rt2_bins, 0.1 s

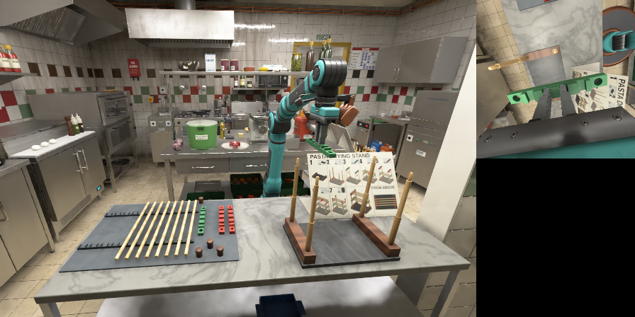R 607 -188 389, -1 0 -100, -94 33 1, 17. Base. Camera 1146 -753 589, -85 40 -34, 42 91 0

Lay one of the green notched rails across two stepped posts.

0 139 144 126 128 128 128 235 128 128 128
